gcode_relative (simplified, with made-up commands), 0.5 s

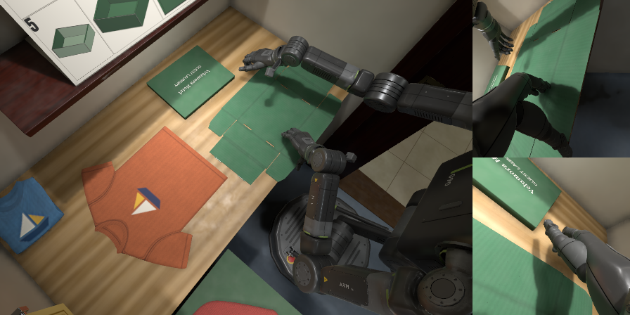R 696 -185 23, 2 0 -100, 100 0 2, 0, tips 64 96 79, 23 81 105, 5 84 111, -14 78 106, -31 69 91. L 395 -24 13, 15 11 -98, -72 69 -4, 96, tips 15 17 120, 21 -105 124, 4 -106 125, -13 -107 122, -28 -104 102. Base. Camera 368 413 857, 19 -31 -93, -76 -64 6

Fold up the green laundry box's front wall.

T2 G91 G1 X-5.7 Y1.6 Z-0.1
T2 M100 (thumb) -0.2 -3.9 2.9
T2 M100 (index) 0.8 -1.3 -0.6
